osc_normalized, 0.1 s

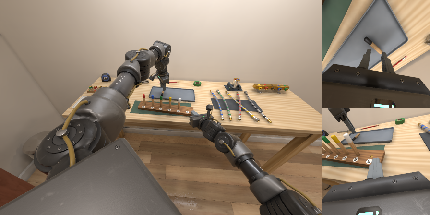R 593 354 33, 45 83 -33, 88 -47 0, 0. L 621 656 56, 20 15 -97, 26 94 20, 31. Camera 103 64 532, 49 58 -65, 76 -64 0

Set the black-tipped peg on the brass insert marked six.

[0.000, -0.001, 0.000, 0.000, 0.000, 0.000, 1.00, 0.001, 0.000, 0.000, 0.054, 0.059, -0.318, 0.44]
